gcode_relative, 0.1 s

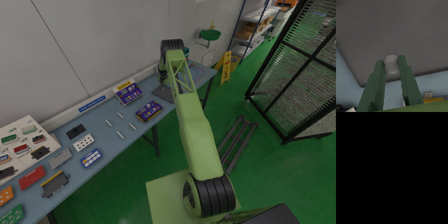R 1065 -115 62, 1 0 -100, -80 -60 -1, 22. Base. Camera 14 171 934, 63 -20 -75, -30 -95 0

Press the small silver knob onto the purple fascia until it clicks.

G91 G1 X-15.1 Y15.9 Z3.7 A0.1 B0.2 C-0.8 S13.9
